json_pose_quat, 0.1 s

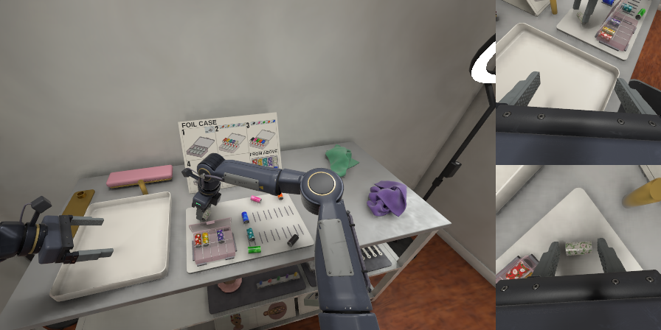R 596 19 806, 14 21 -97, 83 -56 0, 54. L 472 284 915, 32 -69 -64, -91 -43 0, 110. Base. Camera 58 -19 1415, 77 -18 -61, -23 -97 0
{"right": {"position": [0.596, 0.019, 0.806], "rotation": [0.062, -0.876, -0.465, -0.112], "gripper": 0.054}, "left": {"position": [0.472, 0.284, 0.915], "rotation": [0.228, 0.765, -0.485, 0.356], "gripper": 0.110}, "base": [0.000, 0.000, 0.000]}

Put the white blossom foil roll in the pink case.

{"right": {"position": [0.596, 0.019, 0.800], "rotation": [0.064, -0.878, -0.461, -0.114], "gripper": 0.036}}
